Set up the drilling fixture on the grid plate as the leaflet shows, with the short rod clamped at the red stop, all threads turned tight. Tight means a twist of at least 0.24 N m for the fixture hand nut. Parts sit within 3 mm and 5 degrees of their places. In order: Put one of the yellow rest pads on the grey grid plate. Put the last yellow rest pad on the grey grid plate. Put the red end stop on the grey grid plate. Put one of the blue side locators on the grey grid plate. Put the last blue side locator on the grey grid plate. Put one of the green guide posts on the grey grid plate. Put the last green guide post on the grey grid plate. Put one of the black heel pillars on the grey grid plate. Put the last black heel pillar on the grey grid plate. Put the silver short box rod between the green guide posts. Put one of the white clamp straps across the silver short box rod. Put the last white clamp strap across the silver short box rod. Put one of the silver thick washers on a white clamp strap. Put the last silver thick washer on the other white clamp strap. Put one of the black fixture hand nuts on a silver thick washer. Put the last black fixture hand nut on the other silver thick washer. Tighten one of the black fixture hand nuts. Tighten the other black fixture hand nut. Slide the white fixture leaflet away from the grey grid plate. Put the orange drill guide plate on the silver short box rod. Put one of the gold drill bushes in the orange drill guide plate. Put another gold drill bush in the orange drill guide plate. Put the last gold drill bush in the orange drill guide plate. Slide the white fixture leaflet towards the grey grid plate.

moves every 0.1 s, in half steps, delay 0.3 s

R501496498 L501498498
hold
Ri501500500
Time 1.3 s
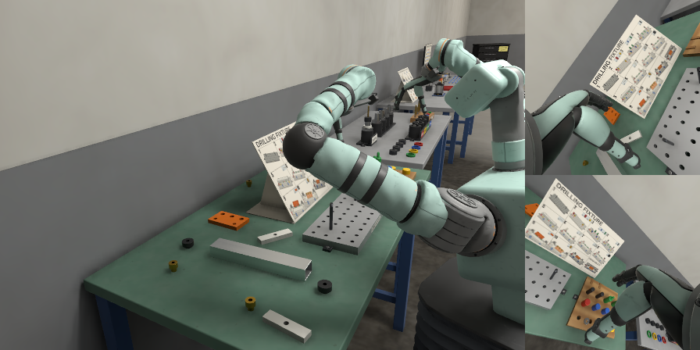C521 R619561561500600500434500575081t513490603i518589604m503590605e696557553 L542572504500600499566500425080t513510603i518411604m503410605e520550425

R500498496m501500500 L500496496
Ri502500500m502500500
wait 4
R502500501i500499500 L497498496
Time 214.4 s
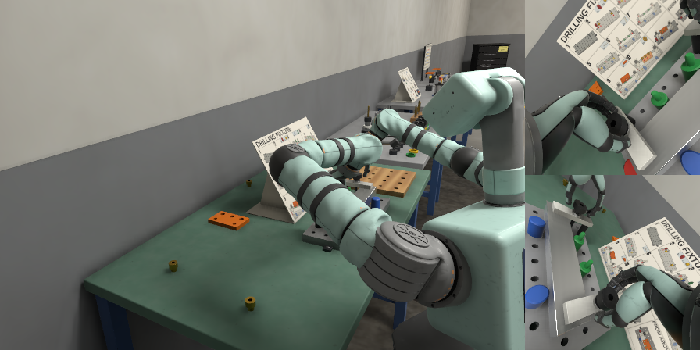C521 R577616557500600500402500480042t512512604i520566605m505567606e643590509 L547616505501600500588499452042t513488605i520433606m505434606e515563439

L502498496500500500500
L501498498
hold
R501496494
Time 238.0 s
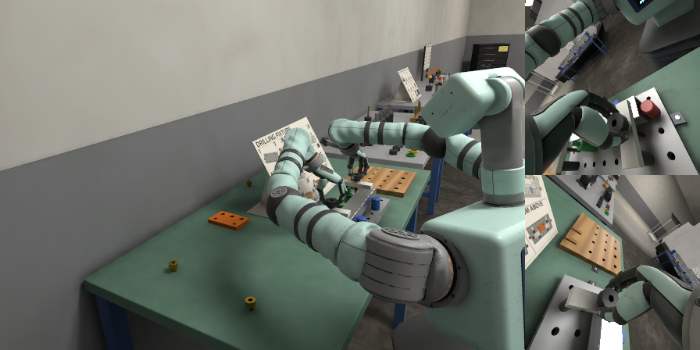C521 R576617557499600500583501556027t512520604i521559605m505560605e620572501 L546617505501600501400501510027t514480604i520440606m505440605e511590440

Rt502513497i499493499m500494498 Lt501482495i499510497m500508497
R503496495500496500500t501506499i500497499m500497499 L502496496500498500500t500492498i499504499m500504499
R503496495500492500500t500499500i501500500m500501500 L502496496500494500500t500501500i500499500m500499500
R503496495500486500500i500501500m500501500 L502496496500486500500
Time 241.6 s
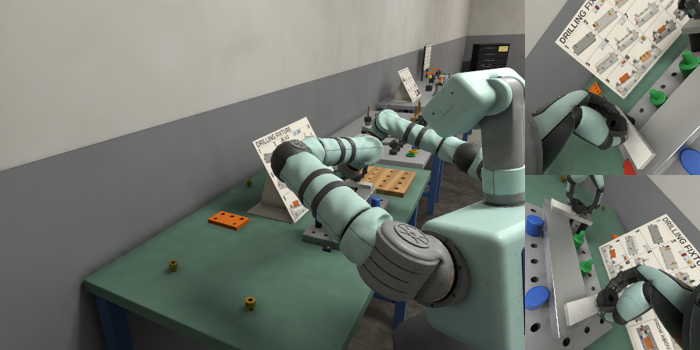C521 R577617557502600500400502491028t511521604i521560605m506561604e648588510 L547617505500600499583500444026t513479604i520440605m505439605e514562438

R500496496499606502500 L497496496501606498500
R500496496500606500500 L499496497501606498500
R500498496501608498500 L499496497501606498500t500478493m500511497
R500498496501608498500 L499496497501608498500
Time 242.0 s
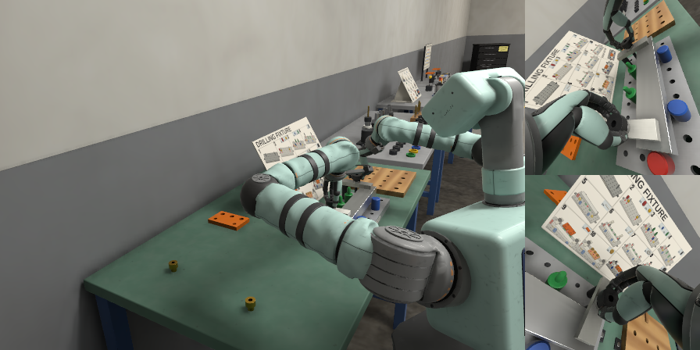C521 R577617557501600499431501572027t511521604i520560605m504561605e660583510 L547617505499600499507499400026t514480604i521441605m505440605e498578429

R500496496501608498500i499487497 L500496500501608498500
R501496498501608498500 L500496500501606498500
R501498498501606498500 L501496498499606497500
R501498498502604496500 L503496499499604497500
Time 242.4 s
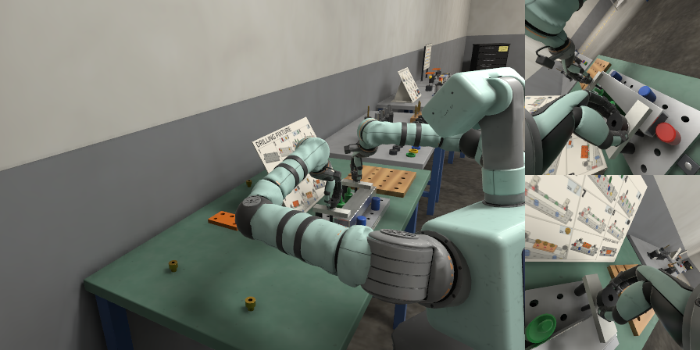C521 R577617556499600498505502600027t513521604i520561605m504560605e650576509 L546617505498600499432498427026t514479604i521441605m505440605e494589427

R501496498502598496500 L503496499500598500500
R502496496501564498500 L504496497500564500500t499479493m500511496
L505496498500524500500
R503496495
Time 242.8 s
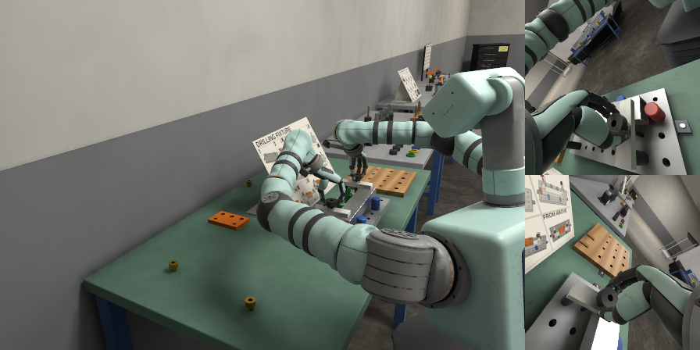C521 R577617557499600499575501566027t512520604i521560605m504559605e628572504 L546617505500600500400500497026t514479604i521441605m505440605e505591437

hold
hold
L504496497
Rt505521493m501491497
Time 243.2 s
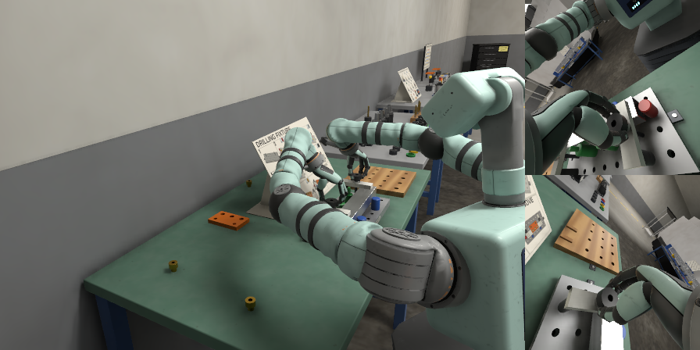C521 R576617557500600499586501551027t512520604i521560605m504559605e617573500 L546617505500600501401500517026t514479604i521441605m505440605e512589442

R504496497
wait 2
R504496497500498500500t503512497i498494498m500495498 L504496497500496500500t499488497i499506499m500506498
R504496497502492501500t500501500i500499500m500499500 L504496497500492500500t500499500i500501500m500501500
R504496497502484501500t500499500i500501500m500501500 L503496499498484499500t500501500i500499500m500499500
R504496497500470500500t500498500i500501500m500501500 L503496499498470499500t500501500i500498500m500498500
R503498499500438500500i500502500m500502500 L501498498500438500500t500501500i500497500m500498500
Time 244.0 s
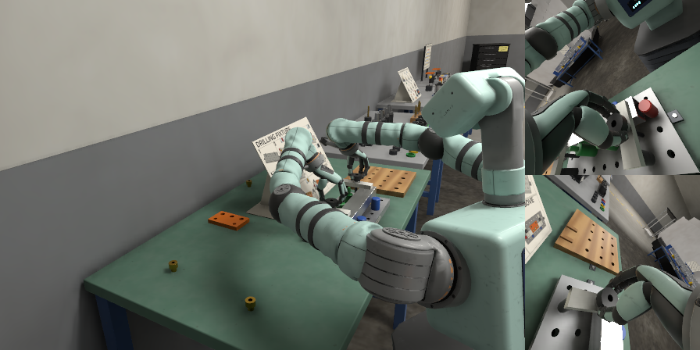C521 R576617557500600499586501551027t512520604i521560605m505559605e617573500 L546617505500600501401500515026t514480604i521441605m505440605e512589441

R502498496500408500500t500498500i500503500m500503500 L499498497500406500500t500501500i500497500m500497500
R503496495499396502500t500494500i500505500m500505500 L500496496500394500500t500506500i500494500m500495500
R505494496499392502500t500493500e597520521 L503496495500392500500t500505500i499496500m500496500
R504494497499390502500t500496500i499502500 L504496497501392498500e467476465
